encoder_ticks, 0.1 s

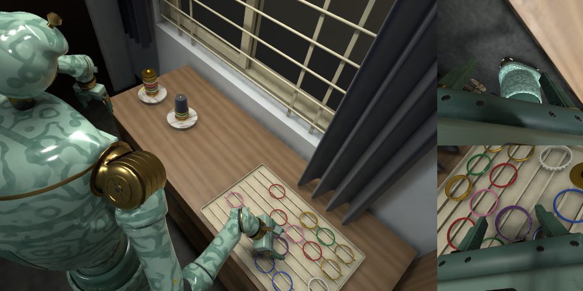R joints -24 25 22 108 9 -77 -84, 265 -600 49, 22 -70 -68, -96 -30 0, 84. L joints 80 60 -91 115 103 -94 95, 423 279 166, 1 0 -100, 17 -98 0, 110. Torso joints 319. Base. Camera -132 -501 980, 58 23 -78, 42 -90 5
1770,2337,2298,3278,2151,1168,1097,84,2958,2730,1011,3352,3214,978,3124,110,319,0,0,2048

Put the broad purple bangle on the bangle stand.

1776,2335,2282,3247,2125,1197,1108,84,2958,2730,1011,3352,3214,978,3124,110,319,0,0,2048
